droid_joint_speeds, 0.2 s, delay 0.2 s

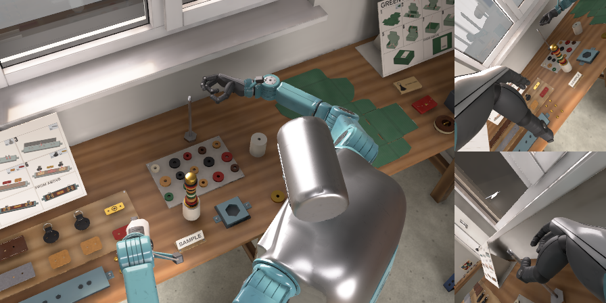R joints 30 48 -18 71 140 -37 -7, 612 -342 201, 32 94 -10, 95 -32 4, 17, tips 17 24 107, 17 69 107, 6 43 74. L joints 9 107 20 129 117 -57 -2, 383 271 354, 0 1 -100, -71 70 0, 96, tips 15 12 123, 21 -106 124, 4 -106 125. Torso joints 280. Base. Camera -52 675 1558, 29 -51 -81, -84 -54 4

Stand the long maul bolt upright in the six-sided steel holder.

[0.01, -0.04, 0.05, -0.06, -0.04, -0.06, 0.03, 0.82, 0.000, 0.000, 0.000, 0.000, 0.000, 0.000, 0.000, 0.000, 0.000, 0.00, 0.00, 0.00, 0.00, 0.00, 0.00, 0.00, 0.00, 0.000, 0.000, 0.000, 0.000, 0.000, 0.000, 0.000, 0.000, 0.000, 0.001, 0.000, 0.000, 0.00]
